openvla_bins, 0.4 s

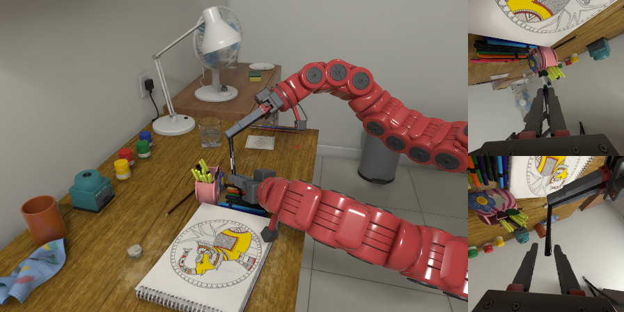R -9 -53 795, -82 57 -9, 5 -9 -99, 32. L 5 52 777, -48 -14 87, -88 5 -47, 9. Camera 578, -2 -86 -50

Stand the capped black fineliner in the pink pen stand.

129 128 128 128 127 125 0 128 128 128 128 128 128 0
